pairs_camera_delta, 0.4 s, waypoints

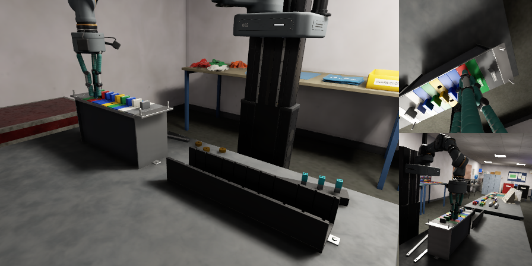R -372 -147 913, -2 93 36, -92 -16 37, 14. Base. Camera 408, 2 -93 -36

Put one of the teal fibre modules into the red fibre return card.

position x=+0 y=+15 z=+6 grip=-9 | base forward=+0 left=+0 turn_left=+0.0
